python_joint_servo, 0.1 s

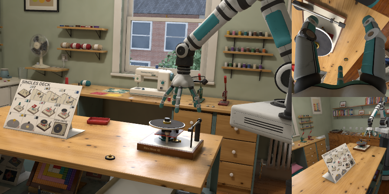R joints -18 18 117 0 46 -72, 499 146 245, 0 0 -100, 0 100 0, 158, tips 0 -90 147, 85 -28 147, 53 73 147, -53 73 147, -85 -28 147. Torso joints 781. Base. Camera -587 1141 538, 80 -58 -17, -58 -81 5
arm.servo_j([-0.320, 0.311, 2.035, -0.001, 0.796, -1.251])
arm.gripper.move(0.158)
arm.move_thumb(0.000, -0.090, 0.147)
arm.move_index(0.085, -0.028, 0.147)
arm.move_middle(0.053, 0.073, 0.147)
arm.move_ring(-0.053, 0.073, 0.147)
arm.move_little(-0.085, -0.028, 0.147)
torso.move(0.781)
base.move(0.000, 0.000, 0.000)

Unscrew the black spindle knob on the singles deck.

arm.servo_j([-0.322, 0.311, 2.036, -0.002, 0.796, -1.248])
base.move(0.031, -0.043, 0.031)
